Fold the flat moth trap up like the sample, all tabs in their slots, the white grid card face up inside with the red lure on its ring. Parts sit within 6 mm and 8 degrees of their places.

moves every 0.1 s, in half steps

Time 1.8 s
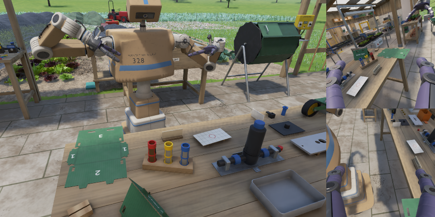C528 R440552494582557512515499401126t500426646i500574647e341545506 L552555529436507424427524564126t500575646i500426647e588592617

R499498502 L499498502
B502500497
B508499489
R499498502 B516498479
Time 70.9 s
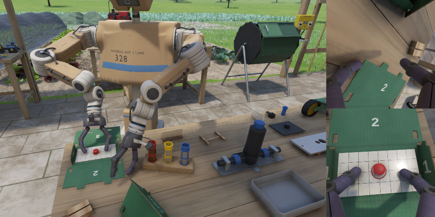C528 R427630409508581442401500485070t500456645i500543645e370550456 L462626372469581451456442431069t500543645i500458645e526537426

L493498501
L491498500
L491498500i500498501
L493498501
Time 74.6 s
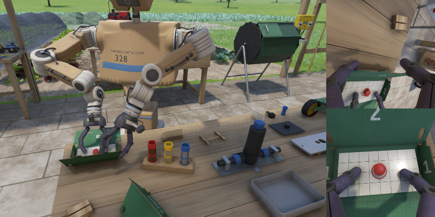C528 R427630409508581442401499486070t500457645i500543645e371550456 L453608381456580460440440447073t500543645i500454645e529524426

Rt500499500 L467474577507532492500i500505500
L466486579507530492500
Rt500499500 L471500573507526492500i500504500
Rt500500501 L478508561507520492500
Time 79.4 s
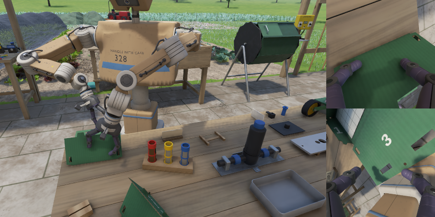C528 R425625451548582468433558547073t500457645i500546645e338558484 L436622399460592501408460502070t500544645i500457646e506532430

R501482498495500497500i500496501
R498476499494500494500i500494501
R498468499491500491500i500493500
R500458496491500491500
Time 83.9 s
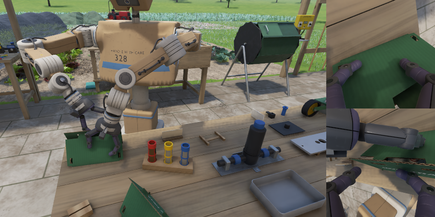C528 R437607413560580492420559491062t500456645i500535644e359539459 L437621397462592499408462504069t500543644i500457646e504532431

Ri500529501 Lt500502501
Ri500531501 L496508523
Ri500532501 Li500501499
R504506489i500533500 L497506519
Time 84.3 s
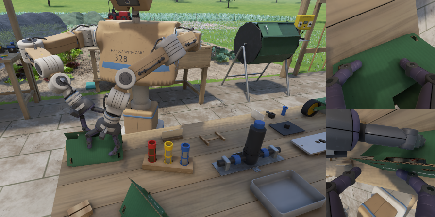C528 R437607413560580492420559492063t500456645i500536644e360539459 L437621397462592499408462504068t500543645i500458646e504532431

R504498493i500534500 L497502514
R502496496i500534499 L500500509t500503501
R497498501i500533498 L501498507i500499500
R493508505i500528496 L500498509i500498500
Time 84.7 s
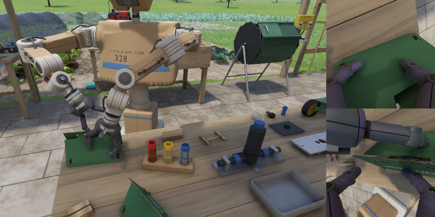C528 R437606413560579492420560491077t500456645i500550647e359539459 L437621396462593500408462505070t500545645i500459645e504532431

R490518510i500521496
R488528514i500514497 Lt500499499
R486534513i500507498
R487536511i500501499 Lt500499499
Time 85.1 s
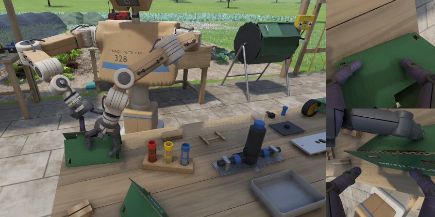C528 R435611416561579491420560491088t500457645i500561645e356542461 L437621397463593500407463506071t500545645i500457645e503532431

R491532509i500498500 Lt500499500
R495524504i500496501 L502502513
R499518497i500495501 L501504514t500499500
R504510493i500494501 L500504516t500498500
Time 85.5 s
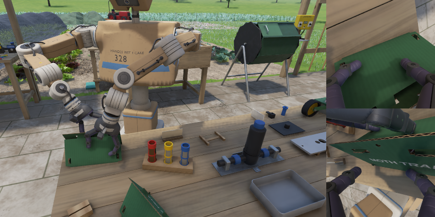C528 R433616417560579491420560491080t500457645i500553645e355544462 L437621397463593500407463506071t500544645i500456645e504531431

R506508489i500495501 L499506518i500501501
R508504490i500494502 L498506520
Ri500494502
Ri500493502
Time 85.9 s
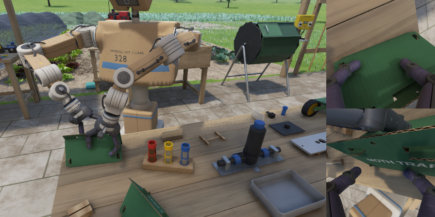C528 R432617416559580491419559492076t500456645i500549644e356545462 L437621397463593499407463506071t500543644i500456645e504531431

Ri500492502 Li500503501
Ri500492502
Ri500491502 L499506518
R510496499i500490502 L499504513
R508494502 L500502512i500504500
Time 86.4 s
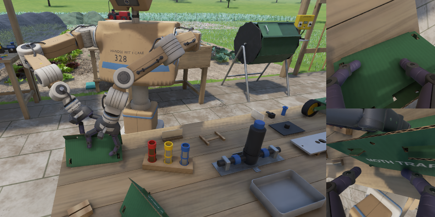C528 R433617416560580491420559491071t500456645i500544646e356545462 L437621397463593500407463506071t500543644i500456646e504531431

R506492506i500491501 L501500507
R503490511i500494500 L502498501i500504500
R501490514 L503494495
R499480518i500503499 L506480489i500499500
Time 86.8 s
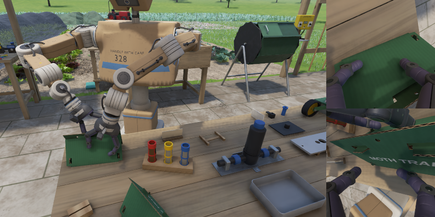C528 R433616418561579491421560490064t500456645i500537646e354545463 L437620396463593501407463507067t500543645i500459646e503532432

R497462521i500505499 L507464483t500501500
R492436527t500489501i500517500 L512440482t500512501i500487501
R484412530i500515501 L517418489
R466406534 L533410507t500509501
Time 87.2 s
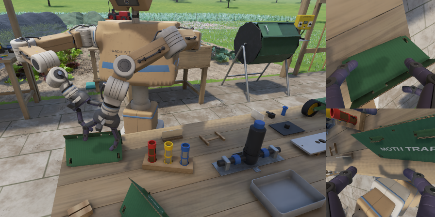C528 R430602423561579490421560490088t500447646i500552647e349539466 L439607393463593501407463507089t500553646i500448647e505525431

R446414536e452448542 L554418527
R434424537e448450549 L569424540
R439436533e457464545 L574428548
R458452523e474480531 L569432545
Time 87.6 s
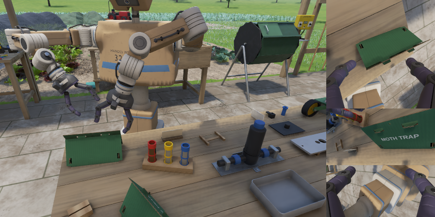C528 R417588429561579490421560490092t500446646i500554647e338529476 L452592401462593500408463507092t500555646i500446647e522510430

R482478513e489490512 L558446539
L540464527
L522482514
R502498501
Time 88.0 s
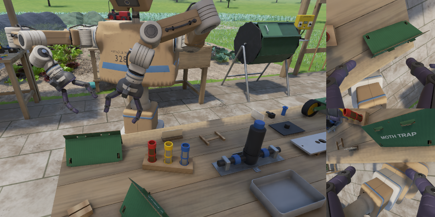C528 R416587430561579491421560490092t500446646i500554647e337528478 L459586405463593501407463507092t500555646i500446647e532503432

hold
L501498503
hold
hold
